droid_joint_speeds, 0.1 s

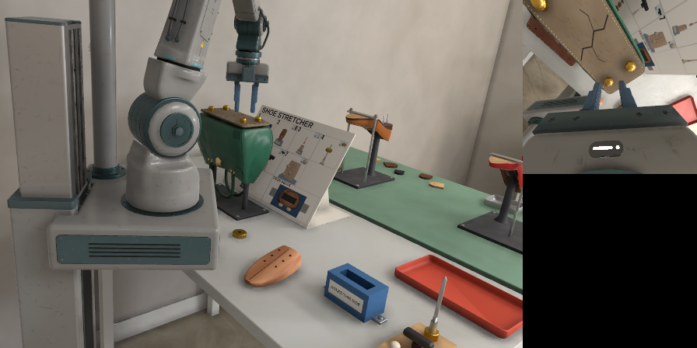R joints -26 13 41 116 -11 55 164, 257 362 314, 1 0 -100, 100 -3 1, 33. Torso joints 555. Base. Camera 104 -886 555, 16 93 -32, 99 -14 9

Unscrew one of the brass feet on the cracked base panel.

[-0.07, 0.11, -0.06, 0.13, -0.11, -0.21, 0.10, 0.70, 0.000, 0.000, 0.000, 0.00]
